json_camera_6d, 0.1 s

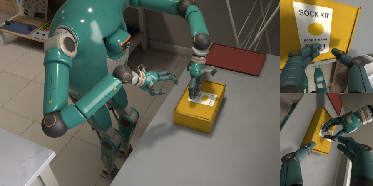R 119 -29 1258, 78 17 61, 55 -64 -54, 55, tips 0 -37 145, 12 36 146, -12 36 147. L 234 3 1339, -8 92 39, -44 32 -84, 29, tips 0 22 145, 12 -23 148, -12 -25 148. Base. Camera 1835, -8 -73 -68
{"right": {"position": [0.119, -0.029, 1.258], "rotation": [-0.296, -0.754, 0.586, 0.553, -0.636, -0.538], "gripper": 0.055, "thumb": [0.000, -0.037, 0.145], "index": [0.012, 0.036, 0.146], "middle": [-0.012, 0.036, 0.147]}, "left": {"position": [0.234, 0.003, 1.339], "rotation": [0.896, 0.240, -0.373, -0.436, 0.321, -0.841], "gripper": 0.029, "thumb": [0.000, 0.022, 0.145], "index": [0.012, -0.023, 0.148], "middle": [-0.012, -0.025, 0.148]}, "base": [0.000, 0.000, 0.000]}

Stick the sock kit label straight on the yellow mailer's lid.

{"right": {"position": [0.119, -0.029, 1.258], "rotation": [-0.296, -0.754, 0.587, 0.553, -0.636, -0.538], "gripper": 0.056, "thumb": [0.000, -0.037, 0.145], "index": [0.012, 0.036, 0.146], "middle": [-0.012, 0.036, 0.147]}, "left": {"position": [0.237, -0.028, 1.323], "rotation": [0.896, 0.242, -0.372, -0.435, 0.319, -0.842], "gripper": 0.029, "thumb": [0.000, 0.022, 0.145], "index": [0.012, -0.022, 0.147], "middle": [-0.012, -0.024, 0.147]}, "base": [0.000, 0.000, 0.000]}
